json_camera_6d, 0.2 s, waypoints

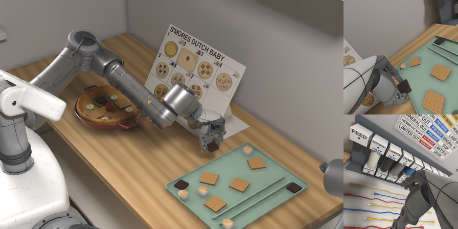R 449 272 1223, 1 82 57, 97 -15 20, 104, tips 9 -10 133, 25 112 135, 7 113 135, -11 113 131. L 126 94 1723, 2 82 57, -83 33 -45, 17, tips 15 -28 134, 16 -75 135, 7 -47 76, -11 -44 68. Base. Camera 1163, -1 -82 -57
{"right": {"position": [0.449, 0.272, 1.223], "rotation": [-0.243, -0.553, 0.797, 0.970, -0.145, 0.195], "gripper": 0.104, "thumb": [0.009, -0.010, 0.133], "index": [0.025, 0.112, 0.135], "middle": [0.007, 0.113, 0.135], "ring": [-0.011, 0.113, 0.131]}, "left": {"position": [0.126, 0.094, 1.723], "rotation": [0.555, 0.464, -0.691, -0.832, 0.330, -0.446], "gripper": 0.017, "thumb": [0.015, -0.028, 0.134], "index": [0.016, -0.075, 0.135], "middle": [0.007, -0.047, 0.076], "ring": [-0.011, -0.044, 0.068]}, "base": [0.000, 0.000, 0.000]}

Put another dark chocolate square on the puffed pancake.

{"right": {"position": [0.449, 0.271, 1.223], "rotation": [-0.243, -0.552, 0.797, 0.970, -0.146, 0.195], "gripper": 0.104, "thumb": [0.009, -0.010, 0.133], "index": [0.025, 0.112, 0.135], "middle": [0.007, 0.113, 0.135], "ring": [-0.011, 0.113, 0.131]}, "left": {"position": [0.084, 0.073, 1.753], "rotation": [0.562, 0.466, -0.683, -0.827, 0.329, -0.455], "gripper": 0.002, "thumb": [0.015, -0.031, 0.134], "index": [0.017, -0.073, 0.135], "middle": [0.007, -0.047, 0.076], "ring": [-0.011, -0.044, 0.068]}, "base": [0.000, 0.000, 0.000]}
